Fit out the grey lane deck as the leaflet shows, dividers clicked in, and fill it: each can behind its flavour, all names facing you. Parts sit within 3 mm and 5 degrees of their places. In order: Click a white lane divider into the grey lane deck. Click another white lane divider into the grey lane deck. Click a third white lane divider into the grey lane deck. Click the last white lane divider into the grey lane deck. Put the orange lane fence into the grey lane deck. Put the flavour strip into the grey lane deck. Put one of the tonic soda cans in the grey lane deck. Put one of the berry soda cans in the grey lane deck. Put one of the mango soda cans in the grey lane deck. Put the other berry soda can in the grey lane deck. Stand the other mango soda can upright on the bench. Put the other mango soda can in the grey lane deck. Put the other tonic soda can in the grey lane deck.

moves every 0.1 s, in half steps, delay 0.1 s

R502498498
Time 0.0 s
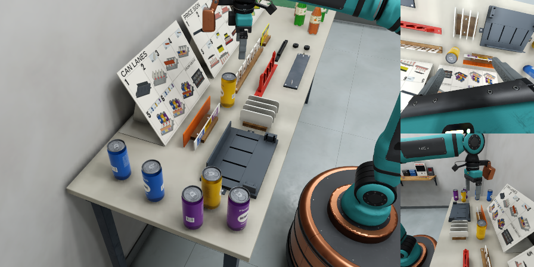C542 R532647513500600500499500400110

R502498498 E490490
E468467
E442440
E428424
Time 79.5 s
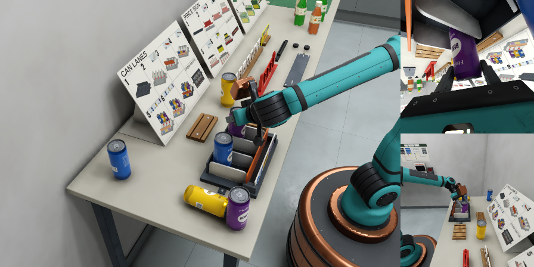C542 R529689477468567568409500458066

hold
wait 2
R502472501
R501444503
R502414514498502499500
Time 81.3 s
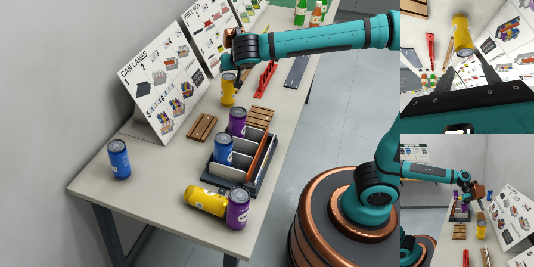C542 R526675527487571570402500482063

R501534516500504500500
R501518504
hold
R502500498
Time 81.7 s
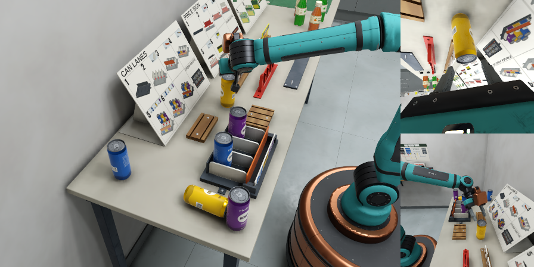C542 R526681531489571570401500485063

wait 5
R503498496
hold
hold
hold
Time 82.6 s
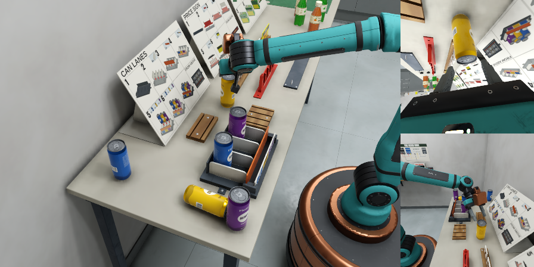C542 R526681530489571570401500484063

R501516508500500500509
R499536516
R498550524
R497550522
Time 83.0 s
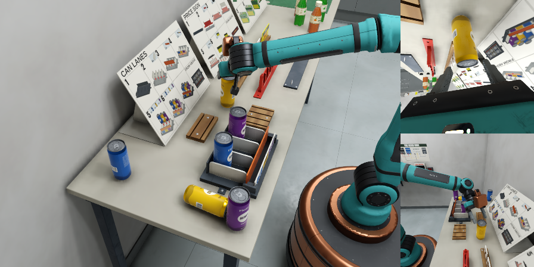C542 R525685532489571570401500484072

R499542518
R500530512
R501514506
hold
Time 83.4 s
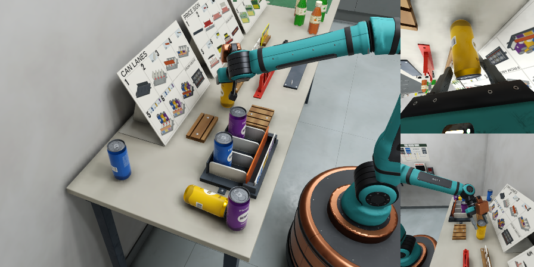C542 R525693536489571570401500485072

hold
hold
R502496498500500500460
R502496498500500500460
R502496500500500502460
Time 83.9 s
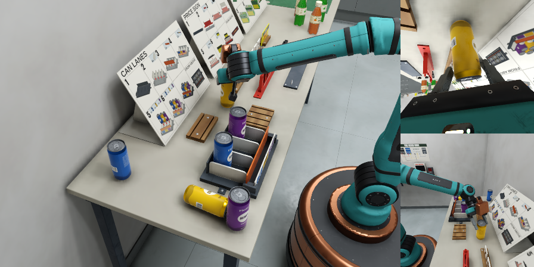C542 R525693536489571570401500484058

R502496500500500502490
R502498500500500500490
R502498498500500500490
hold
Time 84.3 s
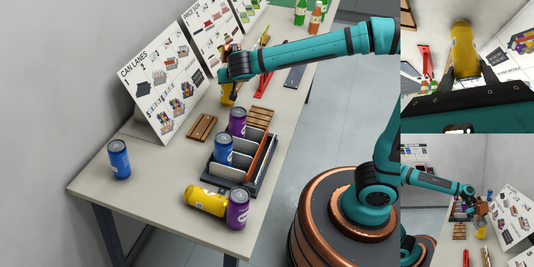C542 R525693536489571570401500484057

hold
R502498498500500500500
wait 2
R502470500
R500440498500498500500
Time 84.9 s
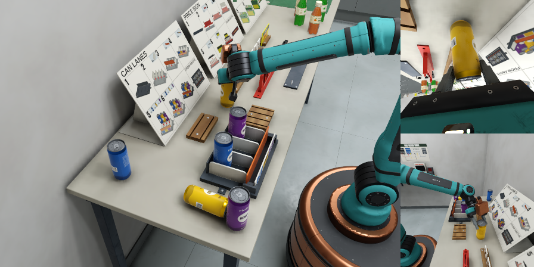C542 R525693536489571570401500484057

R499404494500490500500
R498384488502478500500
R494386479502468500500
R490398469502460502500
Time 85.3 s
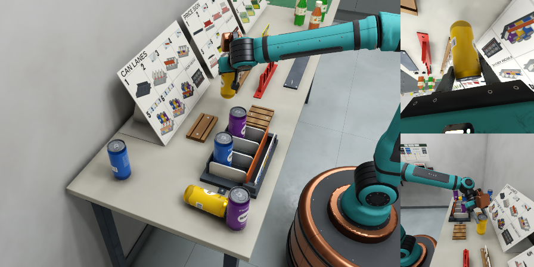C542 R524679535485571569402501478057

R484420460499456502500
R485432454499454502500
R482444451500454500500
R483452448502454501500
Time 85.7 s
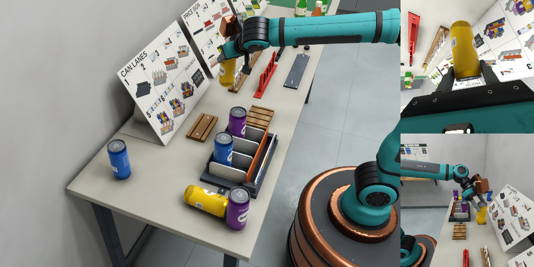C542 R522663528467571562412500453057

R480460445502454501500
R482464444500454503500
R480470440499456502500
R480472441499456501500
